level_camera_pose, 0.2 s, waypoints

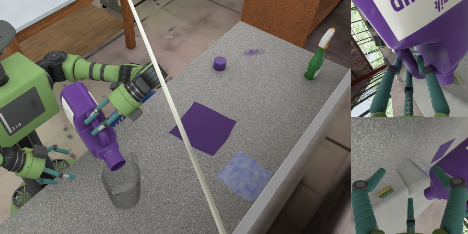R -330 927 548, 68 70 21, -2 -28 96, 102. L -230 789 615, -76 49 -44, 31 85 42, 35. Camera 1070, 1 77 64, 100 -1 0
R417732387568570521498472596102 L442697404424549456531585542035

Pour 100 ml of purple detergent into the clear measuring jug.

R417732387568570521499472596102 L443697404424549457530585542000
